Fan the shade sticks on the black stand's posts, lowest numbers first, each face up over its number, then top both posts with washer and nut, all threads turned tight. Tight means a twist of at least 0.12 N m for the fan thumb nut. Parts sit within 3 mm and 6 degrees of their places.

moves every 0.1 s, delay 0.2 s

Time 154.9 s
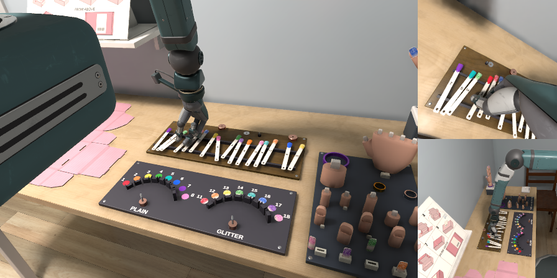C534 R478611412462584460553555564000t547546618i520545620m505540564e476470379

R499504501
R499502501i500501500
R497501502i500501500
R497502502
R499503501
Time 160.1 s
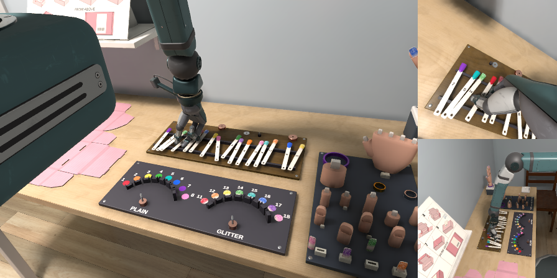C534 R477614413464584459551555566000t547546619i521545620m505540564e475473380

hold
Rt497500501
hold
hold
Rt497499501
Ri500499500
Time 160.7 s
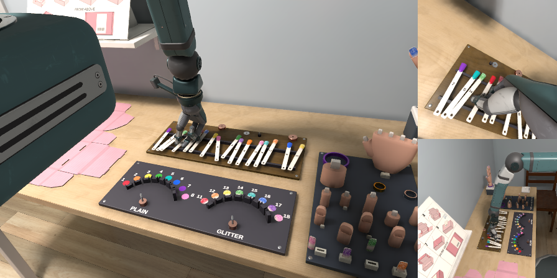C534 R477614413464584459552555566000t545546620i521545620m505540564e475473380

hold
hold
Ri500501500
hold
hold
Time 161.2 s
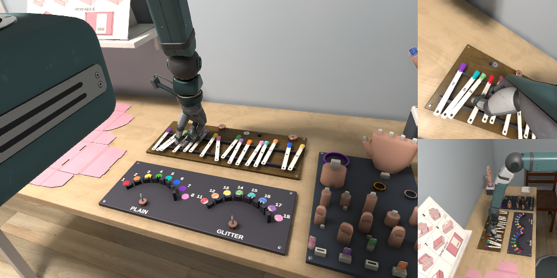C534 R477614413464584459552555566000t544544620i521545620m505540564e475473380

R500499500
R500497500
R500495500
R500493500
R500493500
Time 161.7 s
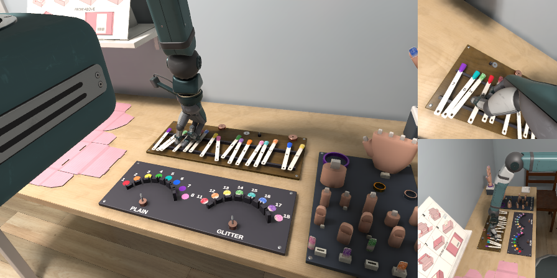C534 R477613413464584459552555566000t544545620i521546620m505540564e475472380

R500494500
R500496500
R500498500
hold
hold
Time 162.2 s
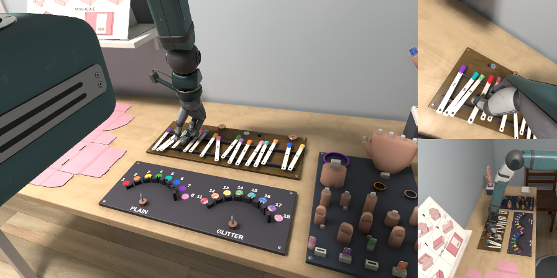C534 R477610413464584459551555566000t544545620i521546620m505540564e475469380

R499489498500499500500
R497479494499496500500
R492479486499490500500
R488487479499485499500
R486495476499482499500
R486498476499481499500
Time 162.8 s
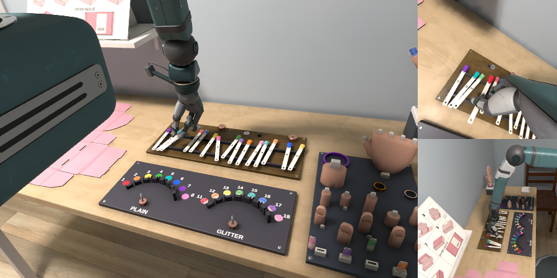C534 R475603409468583455545555570000t544545620i521546620m505540564e473461378

R486500475499481499500
R486500476499481499500
R486500476498481500500
R486500476498482500500
R486500476499482500500
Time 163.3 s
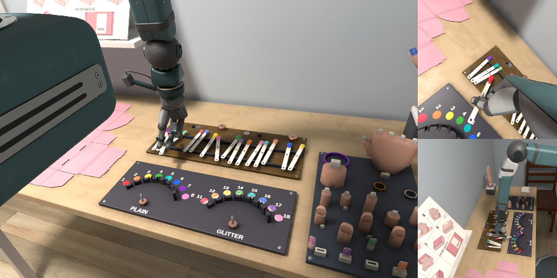C534 R468602396486583446520555581000t544545620i521546620m505540564e468457378

R486500477499482500500
R487500477499482500500
R487500477499482500500
R487500477499481500500
R487500478500481500500
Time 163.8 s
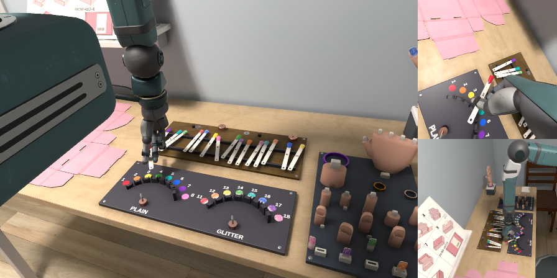C534 R462602383507582443491557582000t544545620i521546620m505540564e463455379

R487502478500482500500
R488504479499483500500
R491509484499487500500
R495513490500492500500
R498510496
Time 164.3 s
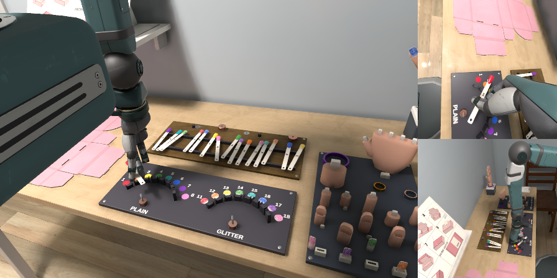C534 R456604373524582447468558575000t544545620i521546620m505540564e456457380

R500504499500499500500
R500500500
hold
hold
R498500501500499500500
R497501501
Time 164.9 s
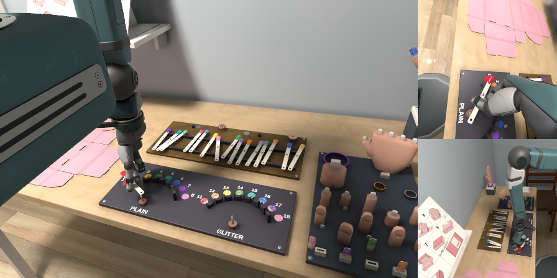C534 R456607371527582449465558574000t544545620i521546620m505540564e455459381

R497502500
R499503500
R501504500
R502504500
R502503500
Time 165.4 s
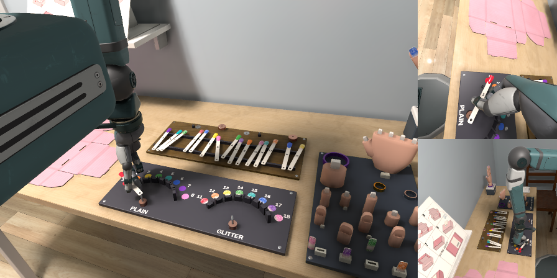C534 R455608371527582449464558573000t544545620i521546620m505540564e454460381

R501502500
R500501500
R499501500
R499502500
R500503500
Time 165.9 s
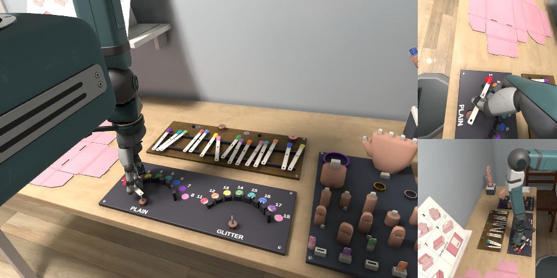C534 R455609371527582449464558573000t543545620i521546620m505540564e455461381

hold
hold
hold
R500501500
R500503500500501500500
R500505500
